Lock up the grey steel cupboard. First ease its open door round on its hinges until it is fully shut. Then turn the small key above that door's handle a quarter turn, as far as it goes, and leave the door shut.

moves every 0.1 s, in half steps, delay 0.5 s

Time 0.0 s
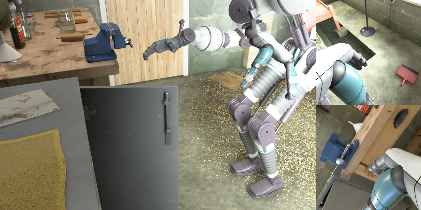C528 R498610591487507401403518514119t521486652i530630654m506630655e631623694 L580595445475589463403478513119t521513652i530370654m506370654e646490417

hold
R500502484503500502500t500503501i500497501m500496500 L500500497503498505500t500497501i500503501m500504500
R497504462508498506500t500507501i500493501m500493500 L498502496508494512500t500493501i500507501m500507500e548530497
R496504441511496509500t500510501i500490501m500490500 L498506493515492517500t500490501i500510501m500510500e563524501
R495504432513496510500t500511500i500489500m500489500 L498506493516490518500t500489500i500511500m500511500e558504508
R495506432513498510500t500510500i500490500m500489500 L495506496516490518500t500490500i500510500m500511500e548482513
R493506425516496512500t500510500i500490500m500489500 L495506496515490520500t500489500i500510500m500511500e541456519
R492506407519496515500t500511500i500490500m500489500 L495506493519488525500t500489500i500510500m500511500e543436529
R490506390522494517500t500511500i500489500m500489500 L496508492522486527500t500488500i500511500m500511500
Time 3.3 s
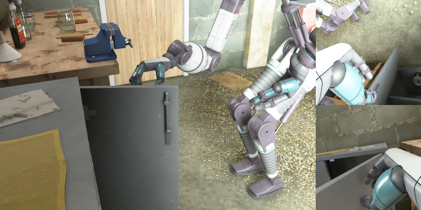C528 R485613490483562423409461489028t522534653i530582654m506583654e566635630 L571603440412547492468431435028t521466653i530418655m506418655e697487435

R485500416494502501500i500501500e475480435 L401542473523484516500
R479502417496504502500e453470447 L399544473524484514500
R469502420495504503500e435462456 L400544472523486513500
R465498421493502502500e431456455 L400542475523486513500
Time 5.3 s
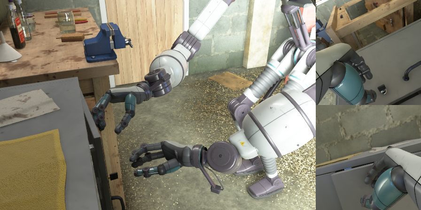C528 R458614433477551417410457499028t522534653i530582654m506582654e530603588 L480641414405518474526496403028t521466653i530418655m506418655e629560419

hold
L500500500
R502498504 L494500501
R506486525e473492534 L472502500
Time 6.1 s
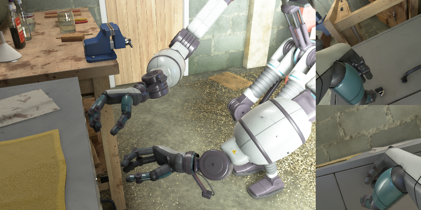C528 R456614431477550417410457499028t522534653i530582654m506582654e528599585 L475643413406517471529500404028t521466653i530418655m506418655e624566421

R523452584e472496593 L457500489
R523454580e476496585 L478500493
R521458573500498500500e480494576
R518466561
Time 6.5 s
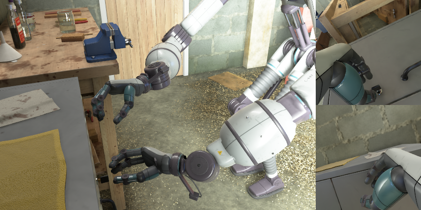C528 R458608442476550417410457500028t522534653i530582654m506582654e520596596 L464644412406517472529500404028t521466653i530418655m506418655e615568424

R514468550e499504550
R509482530e503510528 L500500500
Re504506511
hold
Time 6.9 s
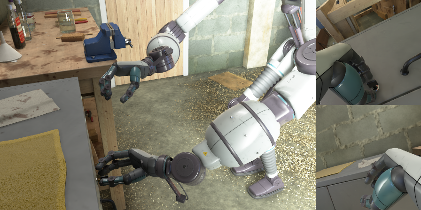C528 R462599458476550417410457500028t522534653i530582654m506582654e514596615 L456644411406517472529500404028t521466653i530418655m506418655e605570427

hold
hold
L500500500
Lt500498500i500501500m500502500
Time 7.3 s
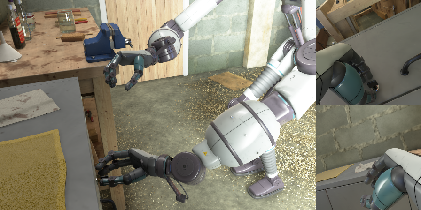C528 R465594467477550417410457499028t522534653i530582654m506582654e513596625 L456644411406517471529500404028t521466653i530418655m506418655e605570427

Lt500495500i500505500m500505500
L500500500498500499500m500505500
Lt500495500i500505500m500506500
Lt500496500i500505500m500506500
L500500500498500499500t500496500i500505500m500506500
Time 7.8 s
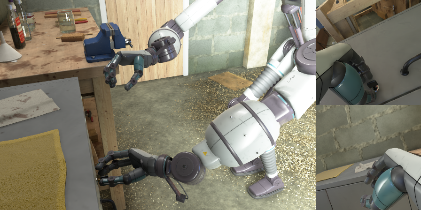C528 R465594467477550417410457499028t522534653i530582654m506582654e513596625 L456644411406517471529500404028t521466653i530418655m506418655e605570427

L499500502t500496500i500505500m500506500
L497500500491500498500t500496500i500505500m500506500
L498502503482500494500t500496500i500505500m500506500
L496500505467500490500t500501500i500505500m500505500
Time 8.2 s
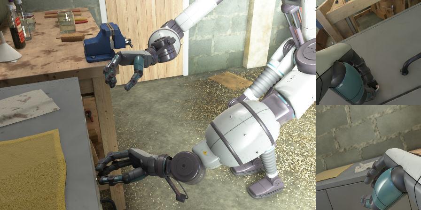C528 R465594467477550417410457499028t522534653i530582654m506582654e513596625 L456644411406517471529499404017t522461653i530423655m506424655e605570427

L497502508451500484500i500506500
L495504509437500480500t500493498i500503499m500502499
L495504509428500478500t501482495i500508496m500504497
L496506512423500475500t502472490i499513493m501506496
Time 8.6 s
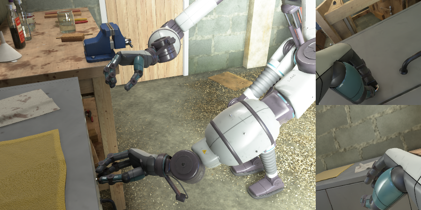C528 R465594467477550417410457499028t522534653i530582654m506582654e513596625 L456644410406517471529495404007t522457653i530429655m506431655e605569427

L496508512421500474500t502472489i499515492m501506496
L497508510419498474500t503475491i499515494m500505498
L498508512419498474500i500515494m500503499e421424509
L498508512420498475500e415436520
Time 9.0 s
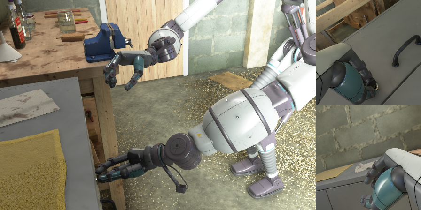C528 R465594467477550417410457499028t522534653i530582654m506582654e513596625 L456645411408515465527458413004t522459654i530434655m506436654e607564424

L500508510423498475500i500517493m500503499e415452527
L499508507432498477500t504477491i499518492e425474530
L499506507439498480500e445500528
L501506506453498486500
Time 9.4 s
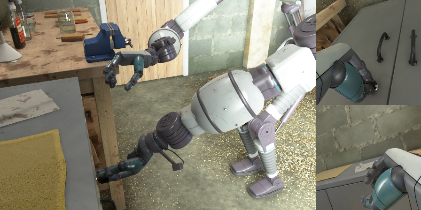C528 R465594467477550417410457499028t522534653i530582654m506582654e513596625 L455646412410508458516415449000t520452652i529434654m506441651e600552422

L501506506466498488500e476520517
L498504506481500492500
hold
R500500500
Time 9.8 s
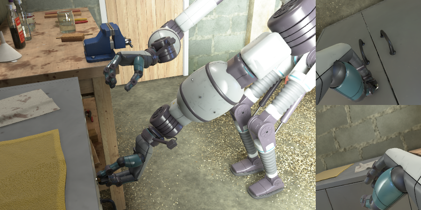C528 R465594467477550417410457499028t522534653i530582654m506582654e513597625 L455647412411500455501400497000t521452653i528433654m506442651e585543427

hold
hold
L501504506t500487496i501510497
L502504507500500500500t499500500i500501500m500500501
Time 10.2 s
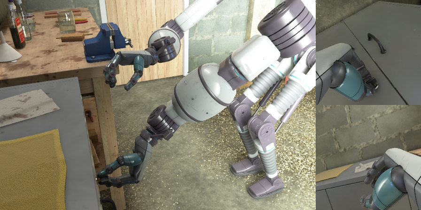C528 R465594467477550417410457499028t522534653i530582654m506582654e513596625 L455647412410497456495402518000t523453653i527433654m506443651e580545430

L502504507t500501500i500499500m500499500
L505504507
L515502510t500500499i500499499m500498499
L527502511i500499500m500498500
L541500519503500500500t500504500i499495500m500494501
L551500525507500498500t499508499i501492500m500486502
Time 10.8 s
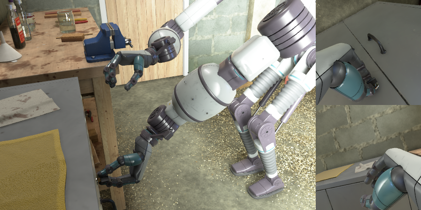C528 R465594467477550417410457499028t522534653i530582654m506582654e513596625 L456647412411497455495402518000t523455654i527432655m506443651e580545430

L562496531516498492500t499511500i502489500m500486502
L567492535524498486500t499511500i502488500m500486502e559468468
L570486535529498482500t500511501i502488501m500484502e567468467
L568486533531498484500t500511500i501488500m500484501e565464470
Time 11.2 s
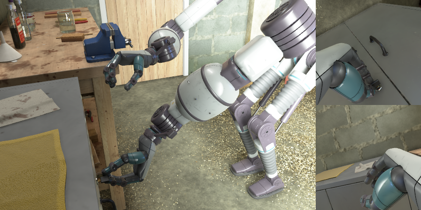C528 R465594467477550416410457499028t522534653i530582654m506582654e513596625 L459647414411497455494402518000t523456653i527431654m506441651e582545429

L559482529528498487500t500511500i501489500m500484501
L549484526523500487500t500512500i500489500m500486501
L529488515513500493500t500512500i500489500m500487500
Lt500510500i500491500m500490500
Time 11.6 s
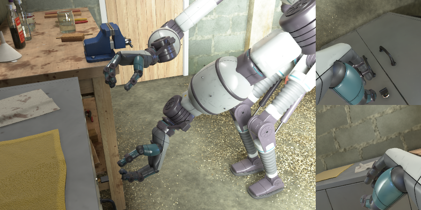C528 R465594467477550416410457499028t522534653i530582654m506582654e513596625 L472647421411509455487401505026t521468653i529418654m506425653e591541424

Lt500505500
Lt500501500m500497500
hold
L500500500
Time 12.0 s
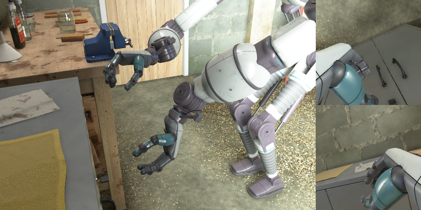C528 R465594467477550416410457499028t522534653i530582654m506582654e513596625 L484645427413525457478403488056t521481653i530404655m506405655e602534419

hold
hold
hold
hold
